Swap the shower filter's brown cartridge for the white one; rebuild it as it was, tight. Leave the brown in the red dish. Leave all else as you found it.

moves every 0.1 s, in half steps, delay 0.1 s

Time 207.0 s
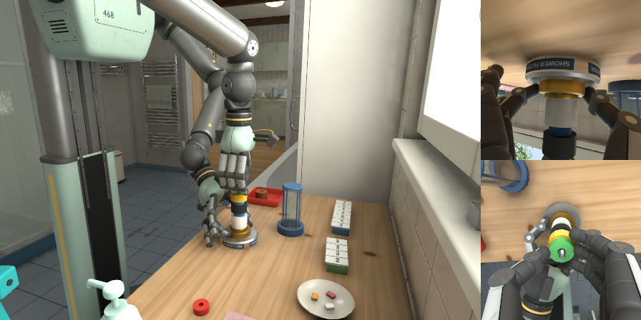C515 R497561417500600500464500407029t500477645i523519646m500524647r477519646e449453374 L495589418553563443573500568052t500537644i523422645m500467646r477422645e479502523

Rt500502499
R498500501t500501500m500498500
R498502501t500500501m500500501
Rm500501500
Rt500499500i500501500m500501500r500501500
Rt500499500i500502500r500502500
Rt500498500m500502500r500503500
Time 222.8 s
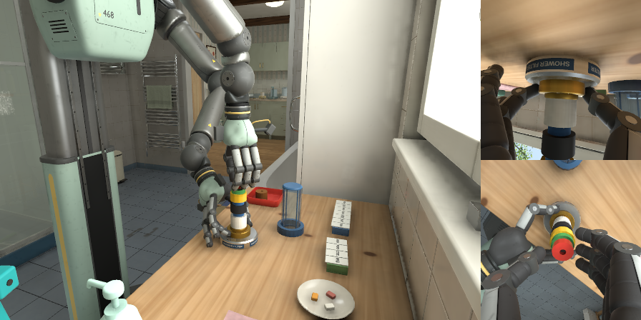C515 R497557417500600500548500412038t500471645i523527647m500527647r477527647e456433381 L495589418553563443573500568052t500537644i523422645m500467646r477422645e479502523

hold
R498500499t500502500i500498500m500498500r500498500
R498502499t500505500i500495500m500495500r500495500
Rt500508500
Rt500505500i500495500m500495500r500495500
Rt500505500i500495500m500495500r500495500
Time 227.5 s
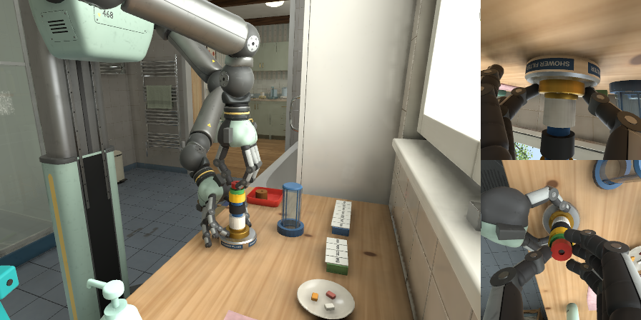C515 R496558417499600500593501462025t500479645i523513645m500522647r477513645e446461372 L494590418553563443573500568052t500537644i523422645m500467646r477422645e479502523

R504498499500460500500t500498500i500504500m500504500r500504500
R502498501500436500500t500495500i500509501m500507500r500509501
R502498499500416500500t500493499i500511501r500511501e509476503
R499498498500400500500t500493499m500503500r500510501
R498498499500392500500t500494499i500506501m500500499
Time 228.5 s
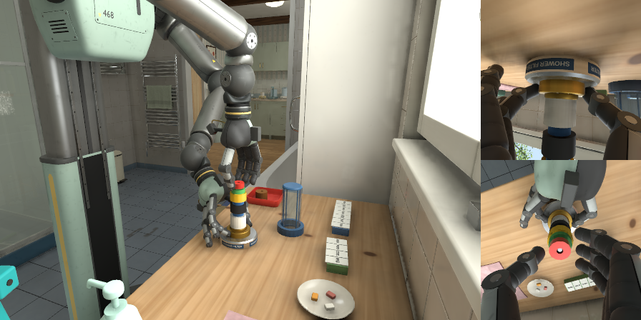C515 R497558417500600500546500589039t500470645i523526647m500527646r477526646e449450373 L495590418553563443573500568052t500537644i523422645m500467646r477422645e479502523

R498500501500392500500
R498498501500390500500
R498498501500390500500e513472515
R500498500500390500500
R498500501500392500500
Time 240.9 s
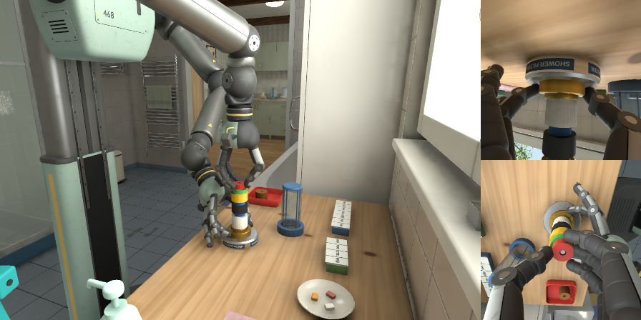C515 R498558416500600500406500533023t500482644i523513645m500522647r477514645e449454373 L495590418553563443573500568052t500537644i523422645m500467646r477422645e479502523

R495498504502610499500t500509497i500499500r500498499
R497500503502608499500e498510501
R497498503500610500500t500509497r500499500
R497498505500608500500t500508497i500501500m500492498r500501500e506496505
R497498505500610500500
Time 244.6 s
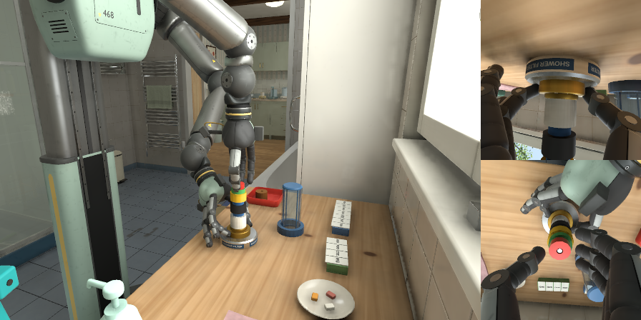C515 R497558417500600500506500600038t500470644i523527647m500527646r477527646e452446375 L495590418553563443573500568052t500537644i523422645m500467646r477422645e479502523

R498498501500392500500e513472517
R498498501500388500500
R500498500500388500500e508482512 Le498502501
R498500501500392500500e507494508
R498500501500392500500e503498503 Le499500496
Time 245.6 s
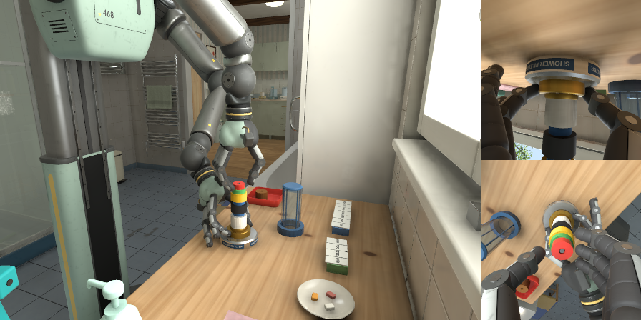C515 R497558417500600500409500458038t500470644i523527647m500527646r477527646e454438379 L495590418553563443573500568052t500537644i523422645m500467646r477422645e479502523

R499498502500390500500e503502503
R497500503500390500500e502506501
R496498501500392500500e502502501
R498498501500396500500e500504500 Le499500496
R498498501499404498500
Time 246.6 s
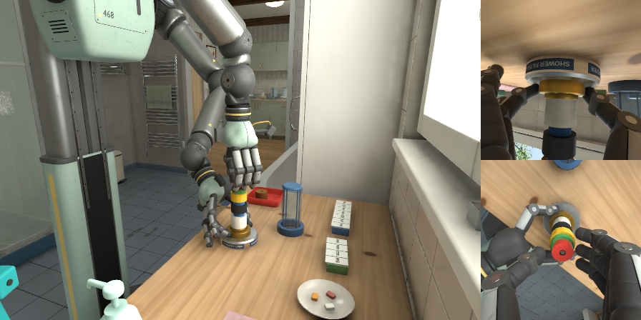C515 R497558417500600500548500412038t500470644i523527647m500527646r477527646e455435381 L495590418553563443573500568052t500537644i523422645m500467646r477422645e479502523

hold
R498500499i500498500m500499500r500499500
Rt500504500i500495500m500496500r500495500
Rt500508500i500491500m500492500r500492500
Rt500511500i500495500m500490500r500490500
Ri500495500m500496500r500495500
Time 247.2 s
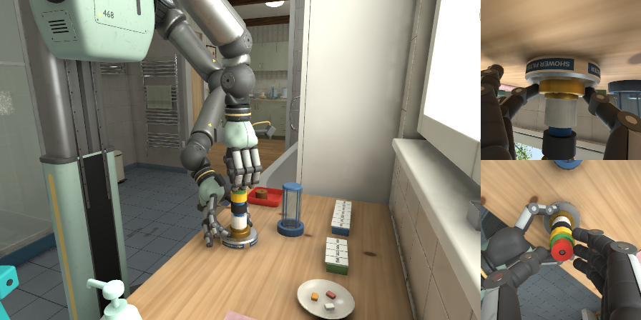C515 R497558417500600500548500412030t500474644i523521647m500522646r477522646e455435380 L495590418553563443573500568052t500537644i523422645m500467646r477422645e479502523

R498500501500502500500t500504501i500496500m500501500r500496500
R497500503500518500500t500499500i500499500m500499500r500500501
R499500502500540500500t500512496i500494498m500491498r500493498
R500498500500564500500t500524488i500488495m500484495r500487495
R498498501500584500500t500529485i500485494m500481493r500484493
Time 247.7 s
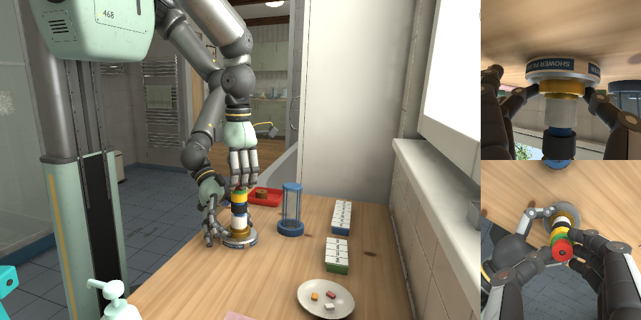C515 R497559417500600500528500404023t500481644i523516646m500521647r477515646e455436380 L495590418553563443573500568052t500537644i523422645m500467646r477422645e479502523

R499498498500598500500t500524488i500490496m500482494r500490496
R499498498500608500500t500520491i500495499m500479494
R499498496500612500500t500516493i500501501m500481495r500501501
R500498494500610500500t500513495i500503502m500482495r500503502
R498498494500610500500t500510496i500504502m500484496r500504503
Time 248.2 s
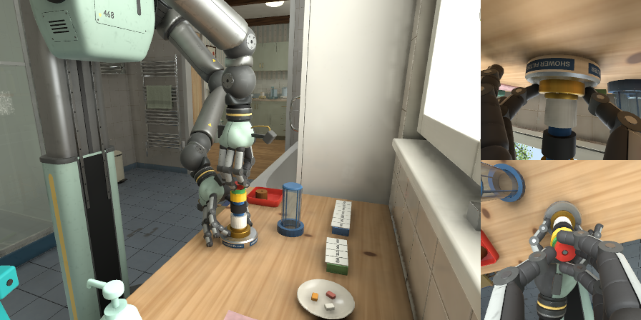C515 R498559418500600500438500421021t500485643i523505642m500524647r477503642e452445376 L495589418553563443573500568052t500537644i523422645m500467646r477422645e479502523

R497500497500610500500t500508497i500505502m500486496r500505502
R495500497500610500500t500506498i500505502m500488497r500505502
R495498497500610500500t500505498i500505501m500489497r500505501
R494498500500610500500t500504498i500504501r500504501e490524495
R494500502500610500500t500505498
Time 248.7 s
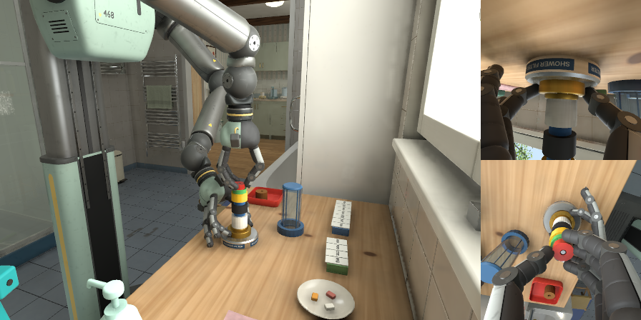C515 R498559416500600500401500514022t500482645i523511645m500522647r477510644e449453373 L495590418553563443573500568052t500537644i523422645m500467646r477422645e479502523

R494500502500608500500t500508497i500501500r500501500
R496498501500610500500t500512496i500498500m500489497r500498500
R497500503500610500500t500514494i500497499m500488496r500497499e496508499
R497500503502612499500t500515494i500496499
R497498505500610500500t500513495m500487496r500498499e503496503
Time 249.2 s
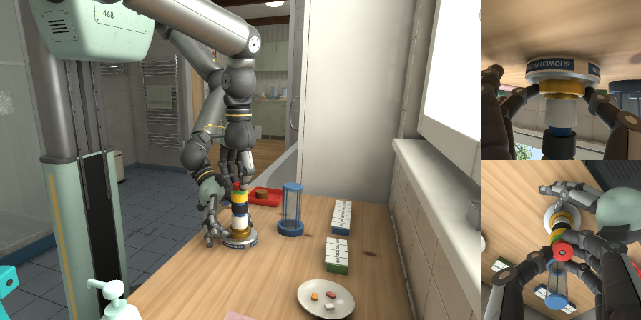C515 R497559416500600500461500592022t500482644i523511644m500521647r477510644e447459372 L495590418553563443573500568052t500537644i523422645m500467646r477422645e479502522

R497498505500610500500t500512496i500499500r500499500
R498498507499608498500t500511496e503498503
R500498506501610498500i500501500m500488496e503502503
R500498506502610499500t500510497m500488497r500501501e506496505
R502498506502610499500
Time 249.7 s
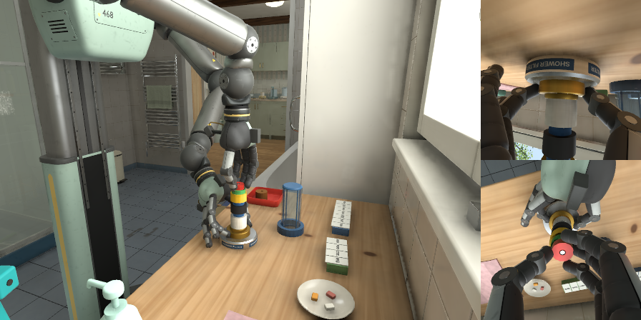C515 R496559416500600500558500581022t500482644i523509644m500521647r477508644e446459371 L494589418553563443573500568052t500537644i523422645m500467646r477422645e479502522

R504498505500612500500i500501501m500489497e504498505
R504500505500610500500t500510497i500501501r500501500e504498505
R504498505499604498500t500509497i500502501m500490497e506494505
R504500505499596498500t500508497m500491497r500502500
R504500505499576498500i500502500e501508504
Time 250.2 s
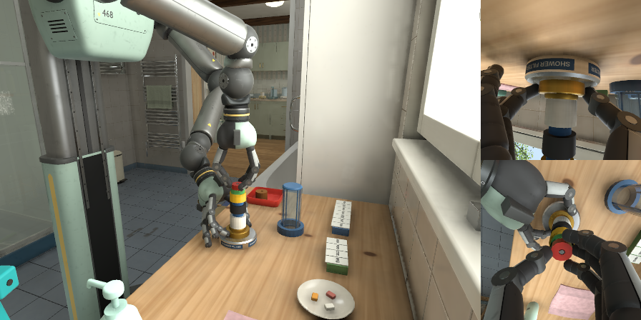C515 R496559416500600500600500495023t500480645i523511645m500521647r477510645e446459372 L494589418553563443574500568052t500537644i523422645m500467646r477422645e479502522

R504498505502554499500t500508498m500492498
R504498507502528499500t500510497i500499500m500490497r500499500
Rt500512496m500489497
R505500509499502498500r500498500
hold
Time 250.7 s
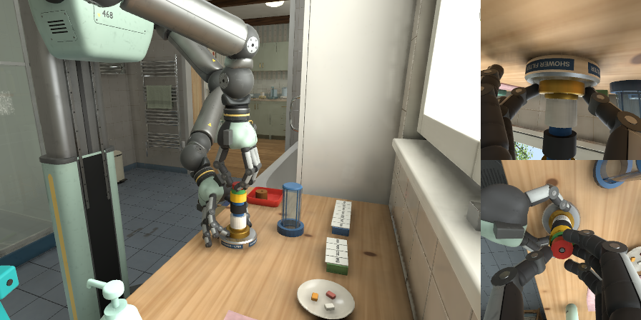C515 R496559416499600500593501463022t500481645i523511645m500521647r477510645e446460372 L494589418552563442573501568052t500537644i523422645m500467646r477422645e479502523

Rt500510496m500490497
R504498507t500507498m500492498r500501500 Lt500476494m500536489
Rt500502499m500497499r500501500 L499502504t500492499m500513498
R504496507t500499500m500501500 L499498504t500501500m500500501
Ri500501500r500501500
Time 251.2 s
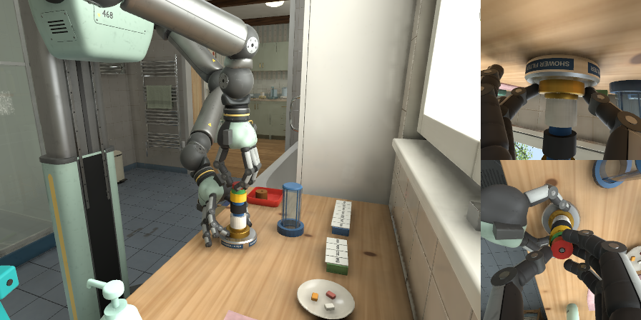C515 R496559416500600500592500462023t500480645i523511645m500521647r477510645e446460372 L494589418552563443573501568054t500538645i523422645m500466647r477422645e479502523

Rt500499500i500502500m500501500r500501500 Lt500501500m500500499
Rm500501500r500502500 Lm500501500
R501494504500496500500t500498500i500504500m500503500r500504500 L499498502t500503500m500499499
R503474503500484500500t500495500i500510501m500506500r500510501 L497496503500494500500t500507500i500492496m500494500r500492496
R510454505500468500500t500490499i500514501m500508499r500515501e513456502 L493496504500486500500t500510500i500486492m500490499r500484491
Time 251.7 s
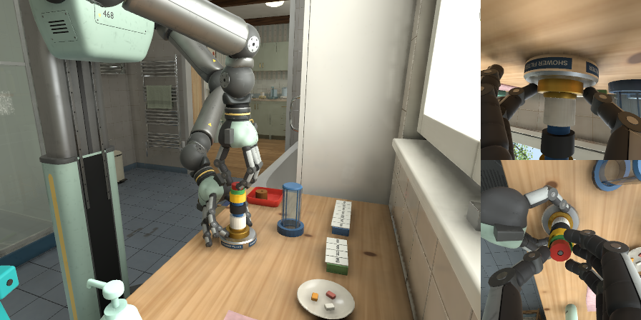C515 R497558417500600500593500464029t500477645i523514645m500524647r477513645e446460372 L494589418553563444573500568059t500539644i523422645m500462647r477422645e480502523

R531458514500444500500t500488499i500516501m500510499r500517501e530442522 L489496503500478500500t500512500i500485491m500486499r500483490
R557472523500422500500t500488500i500515501m500511500r500516501e547452553 L487494504501472502500i500487491m500491500r500484490
R573486528500414500500t500488500i500514501m500512500r500515501e553470574 L487494504501468502500t500505500i500487491r500489492
R583494532500410500500t500488500i500514500m500512500r500514500 L484494503502464501500r500492494
R582498530499410498500t500488500i500513500m500512500r500513500 L485492498502462501500i500493495m500501500
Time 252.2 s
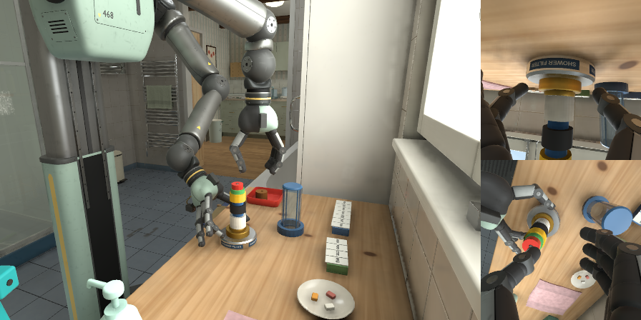C515 R510550421499600500597500526058t500462645i523534647m500538647r477535647e455449381 L492588419564564458555500584084t500551645i523402633m500450646r477401632e474505518

R580500530499410498500m500508500 L484492496501462502500
R573508526499412498500t500495500i500506500m500504500 L488492495501464502500
R563518523499418498500m500500499 L490494495501464502500
R543530517499434498500m500499500 L494494493501464502500i500499498
R517536507499458498500r500501500 L494494493501468502500
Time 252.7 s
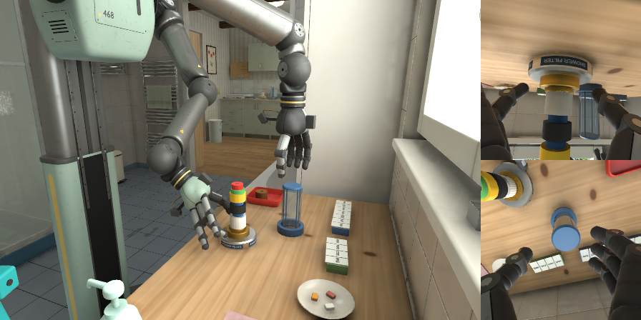C515 R529553428499600500554500584076t500453645i523545647m500547647r477545647e465448409 L490587419573566480526500597083t500551645i523399631m500450646r477398629e464508505

R502524499499480498500 L496494493501476502500i500498498
L496496493500484500500i500498498
L498498499500492500500
hold
hold
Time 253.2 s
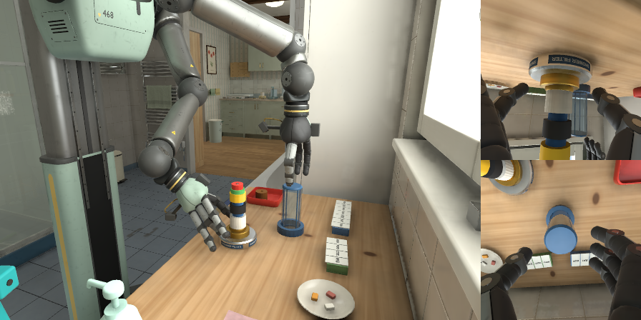C515 R532558429500600500536500593075t500453645i523546647m500546647r477546647e465453416 L489586417574567496506500600083t500551645i523401633m500450646r477398629e457508497

Li500497498
hold
Li500496496
R494498500
R492498500 Li500498498
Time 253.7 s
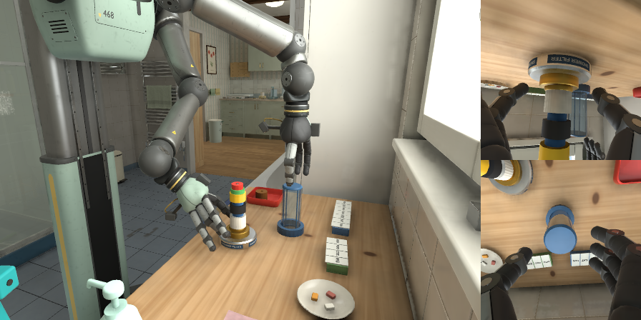C515 R532558429500600500536500593075t500453645i523546647m500546647r477546647e465453416 L489586418574567495506500600083t500551645i523399631m500450646r477398629e457509497

hold
hold
L498498501
hold
R494508502t500503500i500497500m500497500r500497500
R494526500t500506500i500493500m500494500r500493500
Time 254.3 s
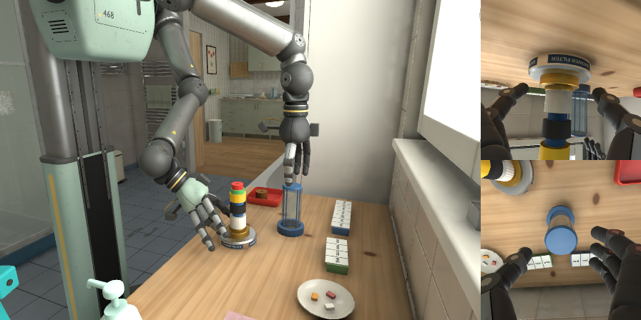C515 R532558429500600500536500593075t500453645i523546647m500546647r477546647e465452415 L489586417574567495506500600083t500551645i523397629m500450646r477398629e457508497

R494536500t500510500i500490500m500490500r500490500
R496536499t500511500i500488500m500489500r500488500
R496524501t500511500i500488500m500488500r500488500
R494510502t500512500i500488500m500488500r500488500
Rt500512500i500489500m500488500r500489500
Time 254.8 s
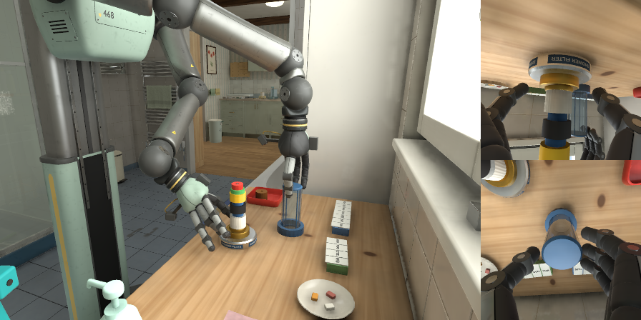C515 R531566429500600500536500593051t500464645i523532647m500533647r477532647e464460421 L489586417574567495506500600083t500551645i523397629m500450646r477398629e457509497

Rt500506499i500498499m500497499r500498499
R496498499t500516495i500495498m500490497r500495498
Rt500527489i500491496m500483494r500491496
Rt500529488i500488496m500479494r500488496
Rt500530488i500486496m500474493r500485496
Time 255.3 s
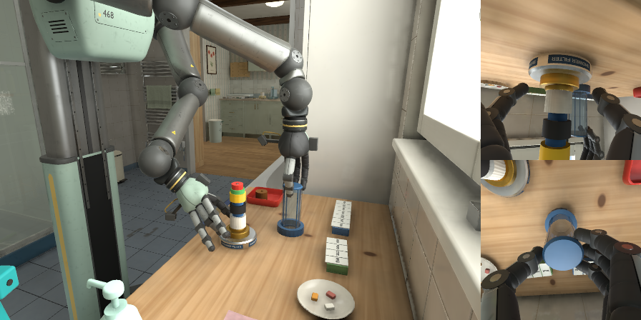C515 R531566429500600500536500593046t500471644i523525645m500534647r477525645e463460421 L489586417574567495506500600083t500551645i523397629m500450646r477398629e457509497

hold
Rt500528489
R494494500
R494490500
R496482499
R496472501
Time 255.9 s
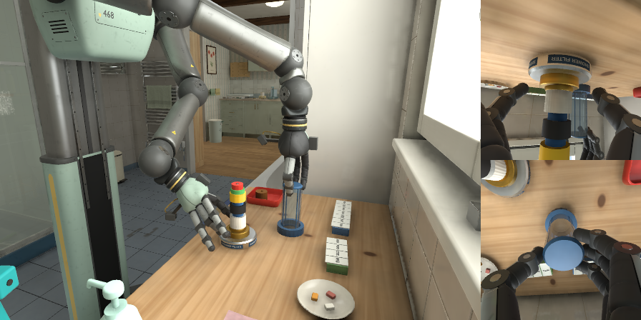C515 R531566428500600500536500593045t500471644i523524645m500534647r477524645e464459420 L489586417574567495506500600083t500551645i523397629m500450646r477398629e457508497

R496458501
R494442500
R492424500
R491410498
R484404496
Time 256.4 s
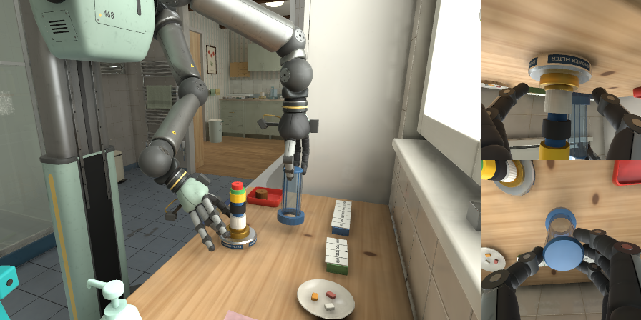C515 R531553429501600500536500593045t500471644i523524645m500534647r477524645e465449411 L489586417574567495506500600083t500551645i523397629m500450646r477398629e457508497

R473402493e495428449
R459408487e485430442 Le495500497
R444418481e475438430
R428440476e466458422 Le504510501
R421450472e463456424
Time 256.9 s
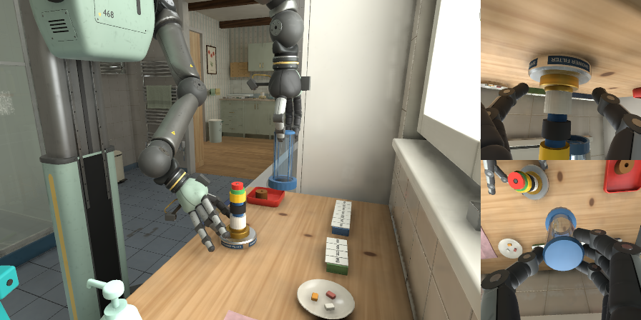C515 R523529426501600500536500593045t500471644i523524645m500534647r477524645e461430393 L489587418574567495506500600083t500551645i523397629m500450646r477398629e457509497

R412468470e458454429
R408486471
R422494477
R443500484
R466500491
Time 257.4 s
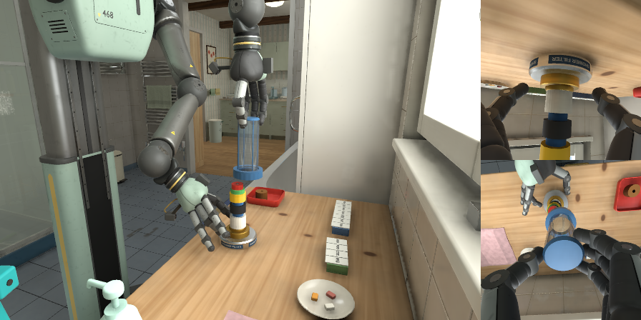C515 R501522417501600500536499593045t500471644i523524645m500534647r477524645e449421373 L489586417574567495506500600083t500551645i523397629m500450646r477398629e457509497

R485498498
hold
R499498504
hold
hold
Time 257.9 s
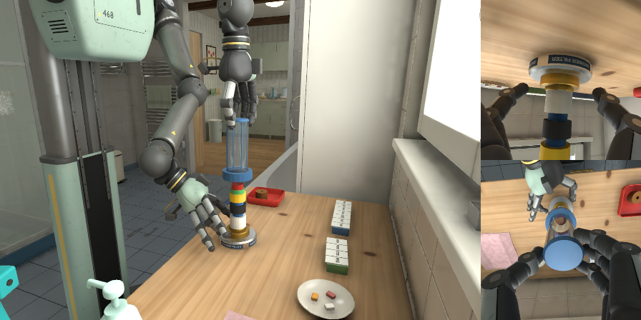C515 R496522416500600500536500593045t500471644i523524645m500534647r477524645e446421370 L489586417574567495506500600083t500551645i523397629m500450646r477398629e457509497

hold
R501498504
hold
R499498504
hold
hold
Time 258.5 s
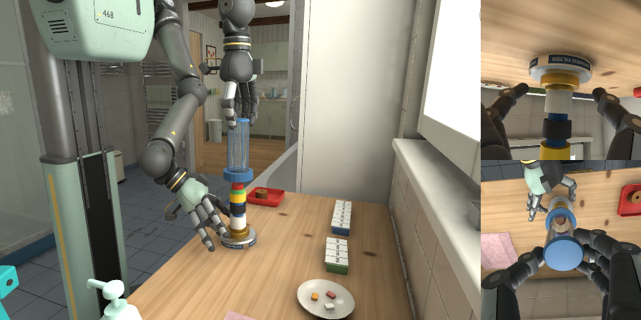C515 R497522416500600500536500593045t500471644i523524645m500534647r477524645e447421370 L489586417574567495506500600083t500551645i523397629m500450646r477398629e457509497

hold
R497516505
R496536507
R497548505
R499548502
R498540501e509520508
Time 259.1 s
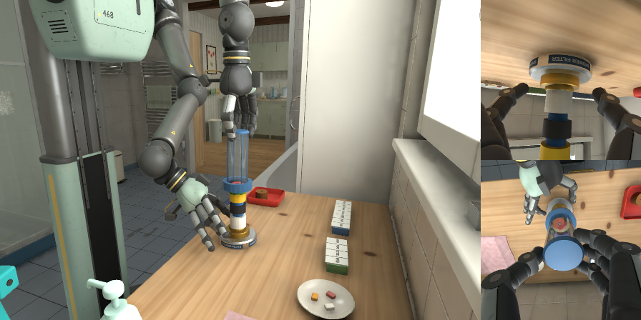C515 R496530417500600500536500593045t500471644i523524645m500534647r477524645e448426371 L489586417574567495506500600083t500551645i523397629m500450646r477398629e457509497

R497526503
R499512502
hold
hold
hold
R499520502t500533487i500484496m500470492r500483495
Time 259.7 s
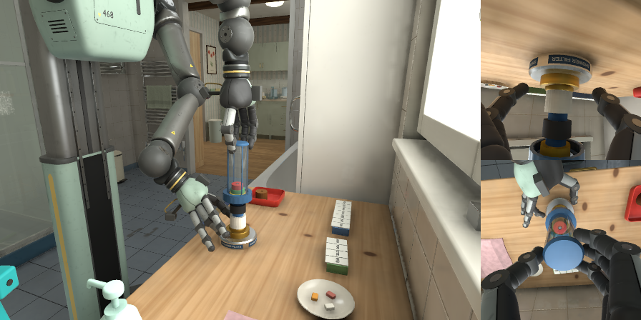C515 R496536417500600500536500593045t500471644i523524645m500534647r477524645e449429372 L489586417574567495506500600083t500551645i523397629m500450646r477398629e457509497

R499546502t500534485i500483495m500470491r500482494
R499566502
R499574502i500484495m500470491
R497568503
R499552502 L501498502
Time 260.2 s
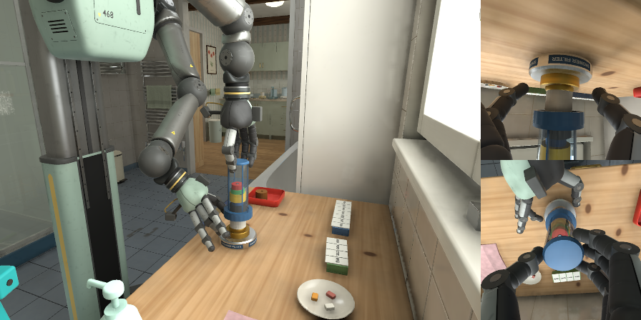C515 R496549417500600500536500593045t500471644i523523645m500534647r477524645e451438373 L489586417574567495506500600083t500551645i523397629m500450646r477398629e457509497

R497532503 L503498497
R494518502 L507498494501500502500
R494514502e504508505 L511498497502500506500
R494518500e507508508 L517498501500500506500
R496518501 L517498501500500506500
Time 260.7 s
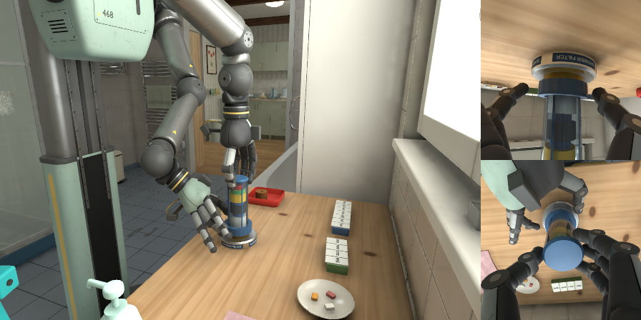C515 R496558417500600500536500593045t500471644i523523645m500534647r477524645e452443375 L491586416573568496506500600083t500551645i523397629m500450646r477398629e456509497

R496522501 L513498500
Rt500536483m500474493r500484495 L507500502
hold
hold
hold
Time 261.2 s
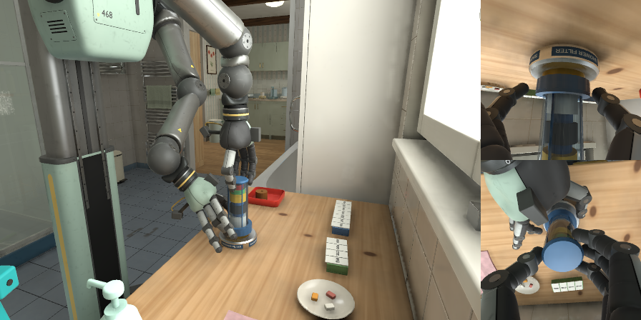C515 R496559416501600500536499593044t500471644i523522645m500533646r477523645e452443375 L493586416571570496506500600083t500551645i523397629m500450646r477398629e457509498

hold
hold
L503498503
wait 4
Le509496502
Le516492504
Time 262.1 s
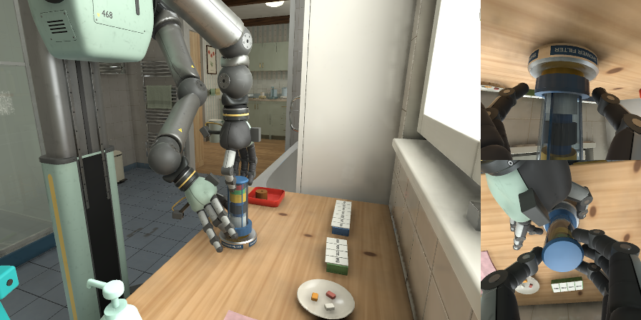C515 R496559416501600501536499593044t500471643i523522645m500533646r477523645e452443375 L494586416571570496506500600083t500551645i523397629m500450646r477398629e457509498

L502498501500496500500t500497500m500504500
L502500501499486502500t500494500m500507500
L500500500499484502500t500490500m500510500
L500500500500490500500t500491500m500506500
Lm500505500
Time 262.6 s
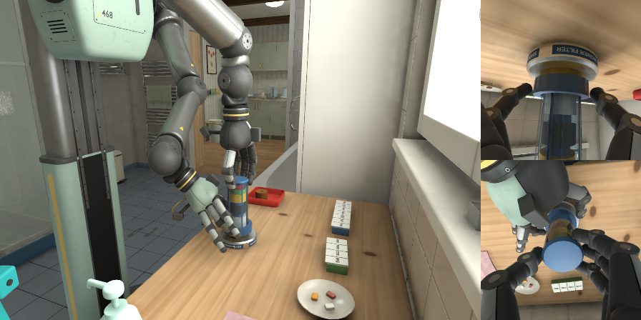C515 R496559416501600501536499593044t500471643i523522645m500533646r477523645e452443375 L494586416570571501498500600073t500547645i523397629m500456646r477398629e457508496

Lt500498500i500501501m500511499
L502498501500508500500t500485499i500505504m500530494r500503503
L503498503500524500500t500472495i500506505m500545485r500506505
L504500507500544500500t500470494i500506505m500545484r500508506
L505500511500566500500t500468493i500506505m500543485r500507505
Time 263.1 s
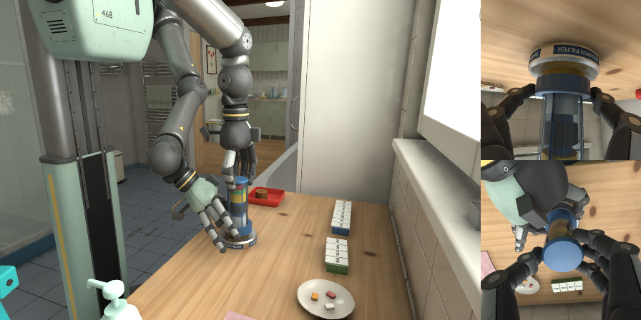C515 R496559416501600501536499593044t500471643i523522645m500533646r477523645e452443375 L494586416571571497505500600065t500545645i523401632m500462646r477400631e459508498

L508500512500584500500t500472495i500506505m500538489r500506505
L509500510500594500500t500476496i500507505m500534491r500507504
L511498509500600500500t500479497i500507504m500530493r500507504
L512498507498600501500t500480498i500507504m500528494r500507504e576442580
L513498502498600501500t500481497i500507504m500527494r500507504e574430545
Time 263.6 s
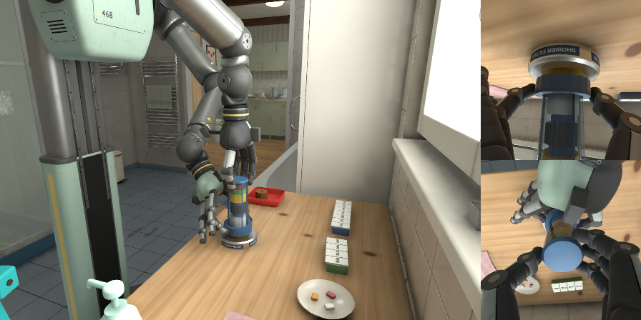C515 R496559416501600500536499593044t500471643i523522645m500533646r477523645e452443375 L494587418549571449573499568065t500544645i523410639m500462646r477411639e478504526

L513498500500602500500t500482498i500507504m500526495r500507504
L512500498502600501500i500507504r500507504
L511500495502600501500i500506503
L509500495501596502500
L507500494500584500500
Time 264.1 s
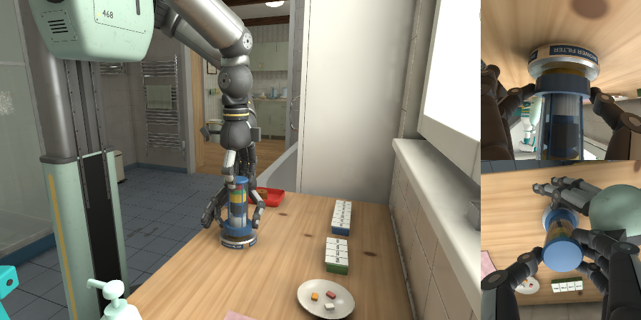C515 R496559416501600500536500593044t500471643i523522645m500533646r477523645e452443375 L495587419488571431598500483065t500544645i523419644m500462646r477420644e493486526

L504500493500572500500
L502500493502558499500
L502500491502546499500
L498498492500528500500t500476496m500535491
L496496495t500467492m500548482
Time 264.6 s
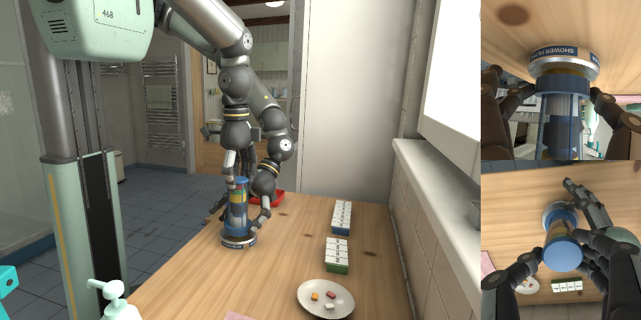C515 R496559416501600500536499593044t500471643i523522645m500533646r477523645e452443375 L497587418449571451570501429065t500544645i523421645m500461646r477421645e487482497

Lt500466492m500550481
Li500501500m500550480
L497498497t500473494m500541486
L500500500500504500500t500489499m500517498
L502500501500508500500t500501500i500499500m500500501
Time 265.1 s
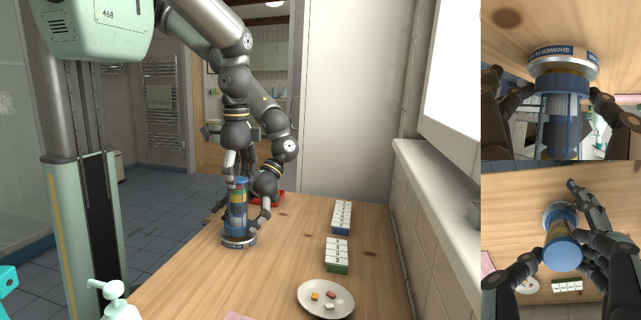C515 R496559416501600500536499593044t500471643i523522645m500533646r477523645e452443375 L497587418447571453567501426064t500543645i523422645m500461646r477421645e484483493

hold
L499500502499500498500t500502500m500501500
L497502505498486499500m500501499
L498502507500474500500t500503500m500500499
L495500506500460500500
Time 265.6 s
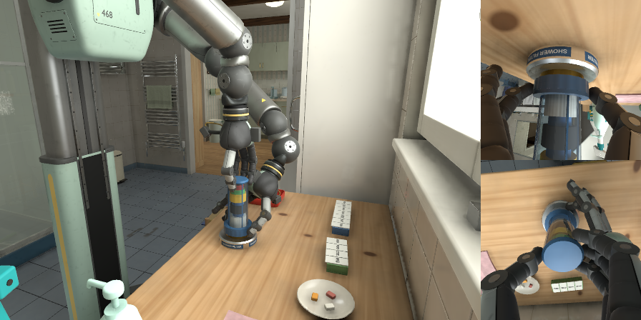C515 R496559416501600501536499593044t500471643i523522645m500533646r477523645e452443375 L497587418448571452567500426069t500545645i523421645m500458647r477421645e484484493

L492498502500446500500
L492494502500434500500t500501500
L490496503500420500500t500499500
L490496501498410499500t500498500
L489498497498404499500t500497500
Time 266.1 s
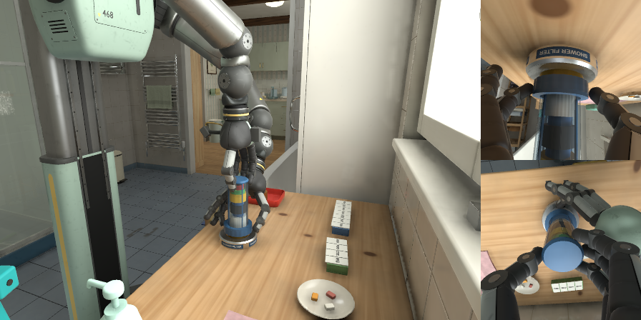C515 R496559416501600500536499593044t500471643i523522645m500533646r477523645e452443375 L496587419480571433596501472072t500547645i523421645m500457646r477421645e492488525

L490498495498402499500t500497500
L490500495500400500500t500497500
L489502493500402500500t500497500m500502501e429562459
L489504493499402498500t500496500
L491502490501404498500t500496499
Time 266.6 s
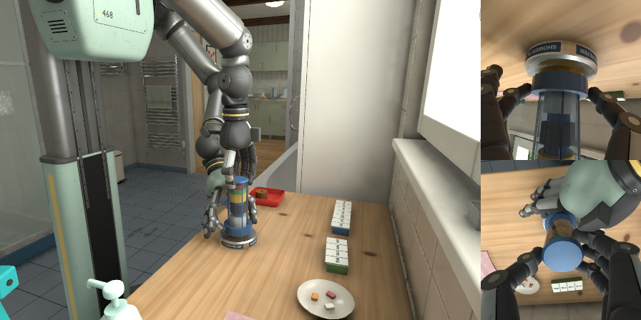C515 R496559416501600500536499593044t500471643i523522645m500533646r477523645e452443375 L495586418541571443581501559070t500544645i523421645m500456646r477421645e476506532

L491502490502410499500t500512501i500477485m500507500r500477485
L490500488500418500500t500507501i500482489m500516498r500482489e440500370
L493498490501436498500t500500501i500492495m500523496r500492495
L501496496501456498500t500503499i500491492m500491500r500492493
L501500502502476499500m500486500r500492493
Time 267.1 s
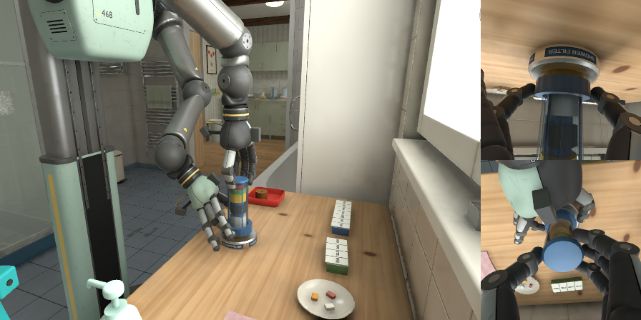C515 R496559416501600501536499593044t500471643i523522645m500533646r477523645e452443375 L494587416569571488516500599069t500549646i523405635m500462646r477405636e459510503

Li500491493m500483500
Li500496497m500492499r500495496
L502498499m500499500
Lm500503500
hold
